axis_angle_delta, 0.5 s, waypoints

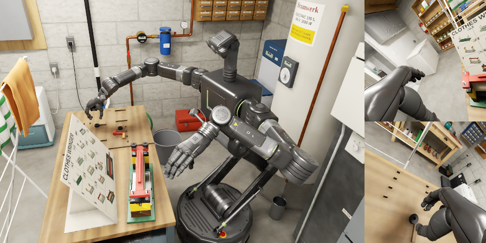R 590 -456 76, 0 1 -100, 86 -51 0, 39, tips 15 20 124, 24 74 126, 6 74 126, -10 40 66, -21 39 59. L 495 332 273, 34 7 -94, -92 -18 -34, 96, tips 15 12 123, 21 -106 124, 4 -106 125, -13 -107 122, -28 -104 102. Base. Camera 839 894 881, -44 -72 -54, -86 51 3

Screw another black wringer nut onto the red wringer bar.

right position: 0.0 0.1 -2.7; rotation: -0.97 -0.23 -0.02 0.5; gripper: 3.9; thumb: 0.0 -0.1 0.0; ring: 0.0 0.0 0.0; little: 0.0 0.0 0.0
left position: 0.0 0.0 0.0
